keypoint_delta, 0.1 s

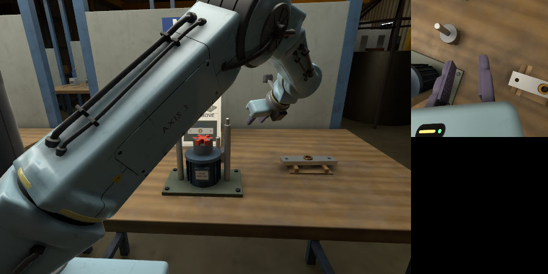R 168 199 708, -30 71 64, 91 0 42, 36. Base. Camera 364, -1 34 94, 100 2 0

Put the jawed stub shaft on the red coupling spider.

R486506512497504490494504495
